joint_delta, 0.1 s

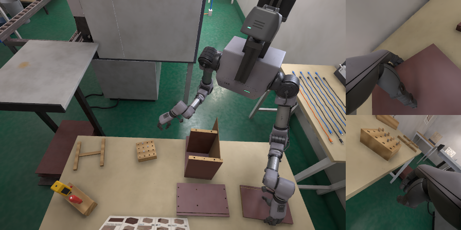R joints -23 0 120 -29 -67 49, 339 -344 775, 7 -2 -100, 71 -70 7, 17, tips 15 31 124, 22 63 125, 5 63 125, -11 40 66, -27 37 59. L joints 9 21 94 9 -82 30, 489 428 788, -18 -10 -98, -85 -48 21, 96, tips 15 12 123, 26 -107 124, 5 -108 125, -16 -108 121, -40 -102 103. Torso joints 431. Base. Camera 924 52 1855, -53 -30 -79, -53 85 3

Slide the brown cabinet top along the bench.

R499501500501500501501t500500500i500500500m500501500r500500500l500500500 L498499501500499501500t500500501i500501501m500502501r500503501l500500500 B493496500
